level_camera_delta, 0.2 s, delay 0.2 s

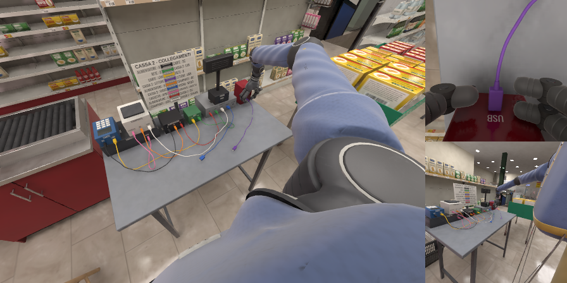R 277 740 1040, -8 100 4, -85 -4 -53, 39, tips 0 -32 160, 15 29 160, -15 32 160. Base. Head -36 50. Camera 785, 0 77 64, 100 0 0

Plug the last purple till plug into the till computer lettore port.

R526462457499496500498t500501499i500500500m500497500
